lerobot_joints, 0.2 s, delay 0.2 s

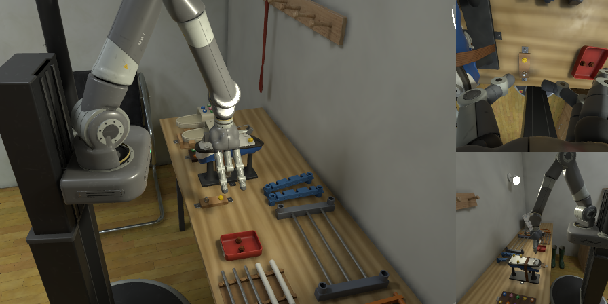R joints -34 24 -6 134 -1 26 94, 392 177 165, 0 0 -100, 21 -98 0, 51, tips 0 -47 173, 30 123 158, 0 27 161, -30 123 158. Torso joints 825. Base. Camera 305 -910 937, 8 84 -54, 100 -8 2
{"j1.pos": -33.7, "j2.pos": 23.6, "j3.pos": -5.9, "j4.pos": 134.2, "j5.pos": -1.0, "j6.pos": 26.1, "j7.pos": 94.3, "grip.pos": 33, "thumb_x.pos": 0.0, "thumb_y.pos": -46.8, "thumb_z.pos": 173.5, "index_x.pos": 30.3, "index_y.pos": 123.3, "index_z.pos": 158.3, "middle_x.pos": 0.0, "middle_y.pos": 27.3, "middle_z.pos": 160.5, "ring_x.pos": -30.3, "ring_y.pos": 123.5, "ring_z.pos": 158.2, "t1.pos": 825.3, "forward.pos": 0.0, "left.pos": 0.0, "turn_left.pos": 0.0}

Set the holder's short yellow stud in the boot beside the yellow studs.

{"j1.pos": -34.7, "j2.pos": 35.3, "j3.pos": -3.3, "j4.pos": 131.6, "j5.pos": 4.4, "j6.pos": 15.1, "j7.pos": 97.8, "grip.pos": 21, "thumb_x.pos": 0.0, "thumb_y.pos": -31.2, "thumb_z.pos": 157.7, "index_x.pos": 30.3, "index_y.pos": 125.1, "index_z.pos": 157.1, "middle_x.pos": 0.0, "middle_y.pos": 23.7, "middle_z.pos": 160.4, "ring_x.pos": -30.3, "ring_y.pos": 123.9, "ring_z.pos": 158.0, "t1.pos": 825.3, "forward.pos": -0.1, "left.pos": 0.0, "turn_left.pos": 0.0}
